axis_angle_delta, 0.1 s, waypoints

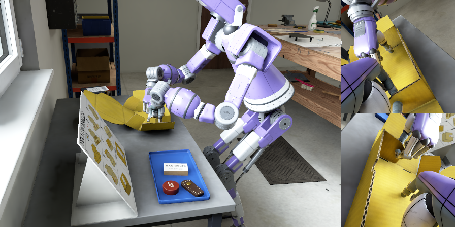R 475 -49 12, 6 -2 -100, 36 93 1, 73, tips 15 -13 123, 15 106 124, 7 43 74, -10 40 66. L 460 95 33, -4 -1 -100, -8 100 0, 0, tips 18 -37 105, 19 -51 107, 7 -45 62, -10 -43 56. Base. Camera 703 1444 655, -20 -90 -39, -98 21 2

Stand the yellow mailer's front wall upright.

right position: 0.0 0.0 3.0; rotation: -0.06 0.96 0.27 0.8; gripper: 5.0; thumb: 0.3 1.6 0.4; index: 0.2 -1.5 0.4; middle: 0.0 0.0 -0.1; ring: 0.0 0.0 0.0
left position: 0.3 -0.1 -0.3; rotation: 0.90 -0.09 0.42 0.2; thumb: 0.1 -1.1 -0.5; index: 0.2 1.0 -0.7; middle: 0.0 0.0 0.0; ring: 0.0 0.0 0.0
base: 0.0 0.0 0.0
